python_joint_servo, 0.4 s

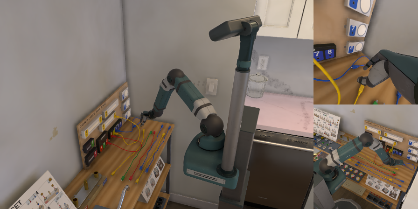R joints 33 57 98 -25 33, 631 -329 919, 42 12 -90, 52 -84 13, 15, tips 15 26 124, 15 68 125, 6 44 74. Torso joints 752. Camera -151 1131 1940, 36 -81 -47, -91 -41 0
arm.servo_j([0.570, 0.995, 1.702, -0.436, 0.571])
arm.gripper.move(0.015)
arm.move_thumb(0.015, 0.026, 0.124)
arm.move_index(0.015, 0.068, 0.125)
arm.move_middle(0.006, 0.044, 0.074)
torso.move(0.752)

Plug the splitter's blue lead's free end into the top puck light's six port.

arm.servo_j([0.569, 1.042, 1.467, -0.170, 0.147])
arm.move_middle(0.006, 0.043, 0.074)
